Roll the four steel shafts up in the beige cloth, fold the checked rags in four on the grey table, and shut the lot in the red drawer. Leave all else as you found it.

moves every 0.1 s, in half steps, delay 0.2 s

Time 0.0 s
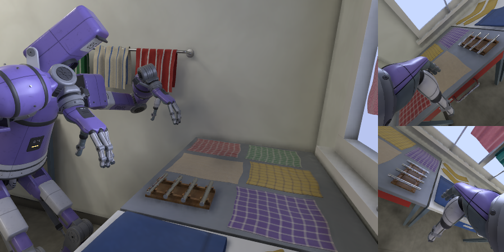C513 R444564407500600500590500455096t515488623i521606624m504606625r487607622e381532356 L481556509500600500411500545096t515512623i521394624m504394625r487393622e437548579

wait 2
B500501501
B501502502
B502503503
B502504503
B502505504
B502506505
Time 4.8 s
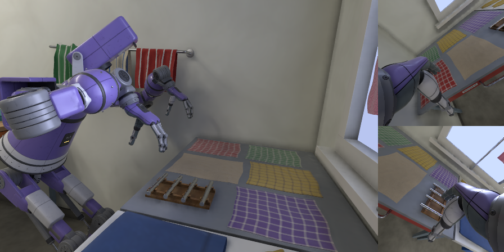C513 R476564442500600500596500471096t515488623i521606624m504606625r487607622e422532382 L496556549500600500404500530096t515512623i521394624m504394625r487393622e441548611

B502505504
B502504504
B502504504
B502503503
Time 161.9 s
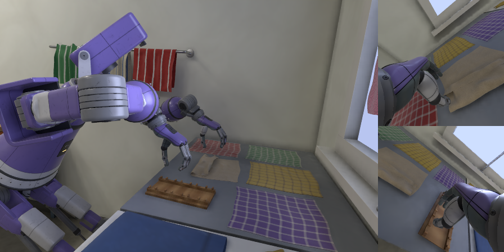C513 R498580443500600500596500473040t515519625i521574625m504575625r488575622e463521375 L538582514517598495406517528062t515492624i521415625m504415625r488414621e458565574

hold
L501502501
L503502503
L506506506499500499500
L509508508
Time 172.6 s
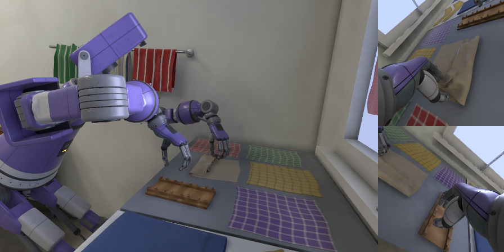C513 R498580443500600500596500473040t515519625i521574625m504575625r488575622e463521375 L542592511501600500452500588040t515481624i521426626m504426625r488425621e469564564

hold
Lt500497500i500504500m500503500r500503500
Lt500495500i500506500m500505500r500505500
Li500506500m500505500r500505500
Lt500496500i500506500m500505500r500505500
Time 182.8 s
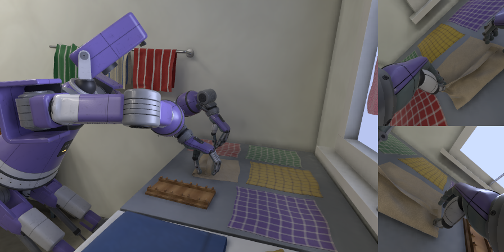C513 R528593464520598494594479473040t515519625i521574625m504575625r488575622e477530403 L541582514484598507410483540000t514458624i521450626m505453626r488453622e472557563

hold
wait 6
R501500499
R504500499
R507500498
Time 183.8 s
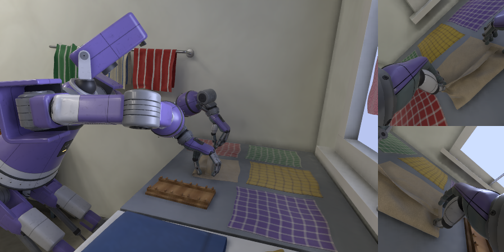C513 R528594464520598494594479473040t515519625i521574625m504575625r488575622e477530403 L541582514484598507410483540000t514458624i521450626m505453626r488453622e472557563

R510500498
R513500498
R514500497
R514500497
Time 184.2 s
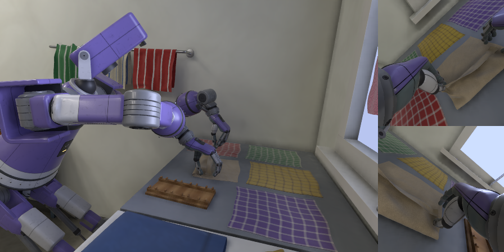C513 R530594464520598494594479473040t515519625i521574625m504575625r488575622e477530403 L541582514484598507410483540000t514458624i521450626m505453626r488453622e472557563

R514500497
R516500498
R514500500
R513498498
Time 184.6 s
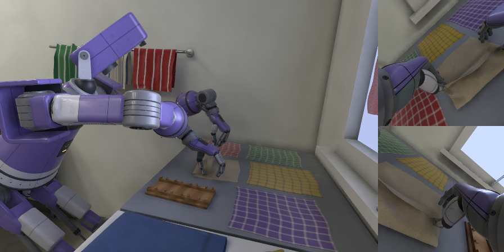C513 R533594463520598494594479473040t515519625i521574625m504575625r488575622e477530403 L541582514484598507410483540000t514458624i521450626m505453626r488453622e472557563

R511498500
R510498498
R506500500
hold
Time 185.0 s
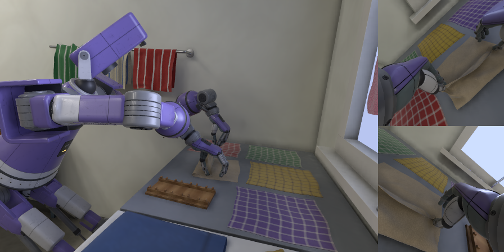C513 R535593463520598494594479473040t515519625i521574625m504575625r488575622e477530404 L541582514484598507410483540000t514458624i521450626m505453626r488453622e472557563

hold
hold
hold
R499502501500500503500t500504500i500497500m500497500r500497500
R496502501501500504500t500507500i500495500m500495500r500494500
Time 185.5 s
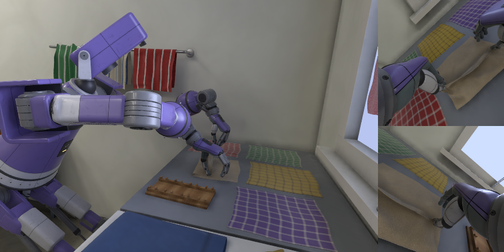C513 R536593463520598494594479473040t515519625i521574625m504575625r488575622e477530404 L541582514484598507410483540000t514458624i521450626m505453626r488453622e472557563

R496502501502500507500i500495500m500495500
R496502501502500507500t500505500i500495500m500495500r500494500
R496502504502500507500t500505500i500495500m500495500r500494500
R496502504503500506500t500505500i500495500m500495500r500494500
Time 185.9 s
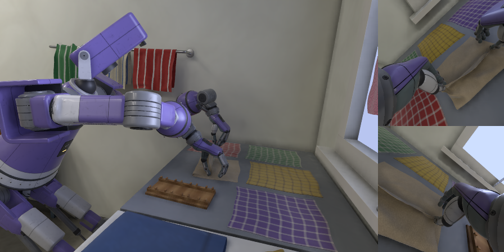C513 R535594463516599495595484473028t515526625i521569625m504569625r488569622e477531404 L541582514484598507410483540000t514458624i521450626m505453626r488453622e472557563

R494502503502500507500t500505500i500495500m500495500r500494500
R496502501502500507500t500505500i500495500m500495500r500494500
R496502504502500507500t500505500i500494500m500495500r500494500
R494502503502500507500t500505500i500494500m500494500r500494500
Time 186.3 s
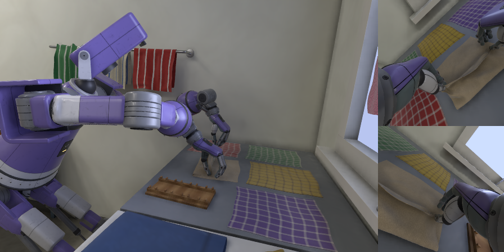C513 R534594464511599497595488472015t515532625i521562626m504563626r488561622e477531404 L541582514484598507410483540000t514458624i521450626m505453626r488453622e472557563

R494502503502500507500t500505500i500494500m500494500r500494500
R496502501503500506500t500505500i500494500m500494500r500494500
R497502503503500506500t500505500i500494500m500494500r500494499
R496500501502500507500t500506500i500494500m500494500r500494499
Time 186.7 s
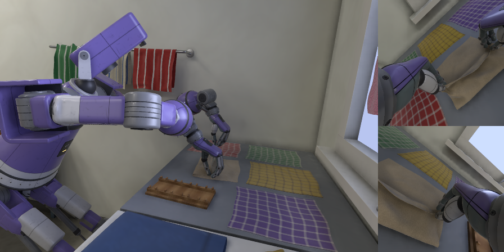C513 R532595465506600498596493472002t515538625i521555626m504556626r488553622e477531404 L541582514484598507410483540000t514458624i521450626m505453626r488453622e472557563

R496500501t500506500i500493499m500494500
R499500501t500506499m500495499
Rt500507498i499494498m500498499
Rt502518493i498489496m500495497
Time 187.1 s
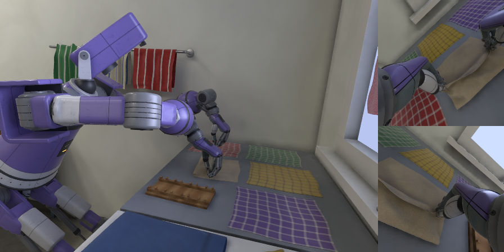C513 R532595465503600499596496472000t515541626i522551626m504549626r488548621e477531404 L541582514484598507410483540000t514458624i521450626m505453626r488453622e472557563

Rt503527487i497483492m501493495
Rt504529485i497481491m501492495
hold
Rt504526487
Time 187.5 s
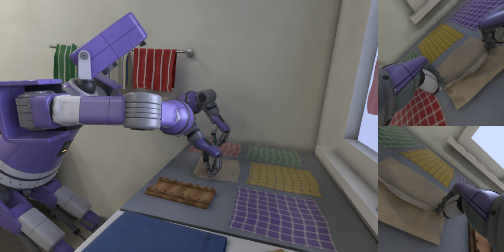C513 R532595465503600499596496472000t514547623i523549625m504549625r488547621e477531404 L541582514484598507410483540000t514458624i521450626m505453626r488453622e472557563

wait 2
R500498500501500501500
R500496500
R500492500501500504500
R500488500502500507500
R500484500503500508500
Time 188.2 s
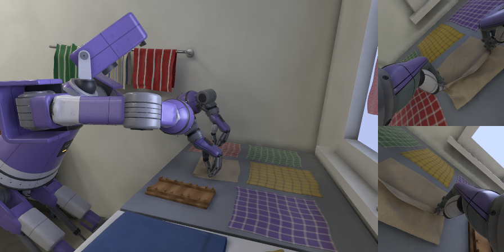C513 R532594465502600500596498472000t514547623i523549625m504549625r488547621e477531404 L541582514484598507410483540000t514458624i521450626m505453626r488453622e472557563

R500482500503500508500m501492496
R500482500502500510500
R500482500502500510500
R497484500503500508500
